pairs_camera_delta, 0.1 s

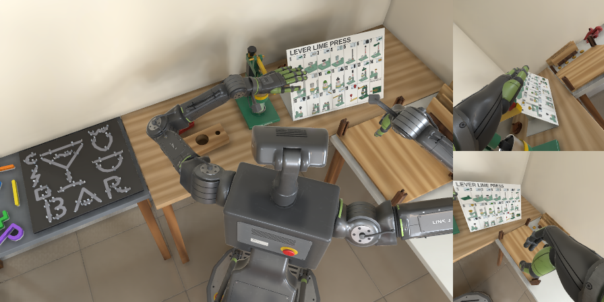R 465 -68 1172, -17 41 90, 61 -67 42, 30, tips 15 24 124, 24 70 125, 7 69 125, -10 41 66, -22 39 60. L 208 -203 1423, 47 30 83, -79 57 24, 29, tips 56 -104 74, 27 -143 97, 4 -153 102, -18 -145 98, -40 -123 85. Base. Camera 1309, -3 -56 -83

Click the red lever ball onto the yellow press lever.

R: position x=+0 y=+0 z=+0 rotation rx=-0.1 ry=+0.0 rz=+0.0 grip=-1 thumb thumb_x=+0 thumb_y=-1 thumb_z=+0 index index_x=+0 index_y=+0 index_z=+0 middle middle_x=+0 middle_y=+0 middle_z=+0 ring ring_x=+0 ring_y=+0 ring_z=+0 little little_x=+0 little_y=+0 little_z=+0 | L: position x=-2 y=+1 z=+2 rotation rx=-0.8 ry=+1.1 rz=-0.7 grip=-1 thumb thumb_x=-1 thumb_y=+0 thumb_z=+1 index index_x=+0 index_y=+0 index_z=+0 middle middle_x=+0 middle_y=+0 middle_z=+0 ring ring_x=+0 ring_y=+0 ring_z=+1 little little_x=+1 little_y=+0 little_z=+0
